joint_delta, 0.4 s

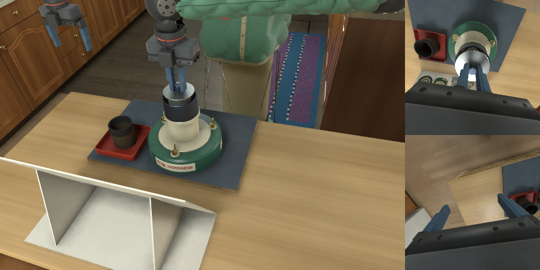R joints 124 66 -105 114 -71 99 -133, 653 -387 224, 0 0 -100, 0 100 0, 110. L joints 114 29 -98 93 -70 93 -116, 787 35 229, 0 0 -100, 0 100 0, 17. Torso joints 514. Camera 1367 336 663, -67 -29 -68, -34 94 -6

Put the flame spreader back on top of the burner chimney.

L500500500499501501500519
